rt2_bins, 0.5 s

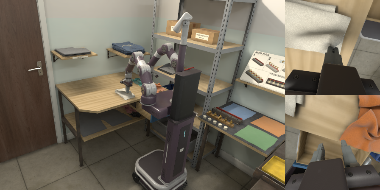R 457 -149 917, 8 0 -100, 49 -87 4, 44. L 510 72 874, 5 -1 -100, -100 1 -5, 3. Base. Camera -1019 1168 1744, 69 -58 -43, -62 -78 6

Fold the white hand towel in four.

0 128 128 128 128 128 128 136 125 155 98 128 128 128 255 128 128 128
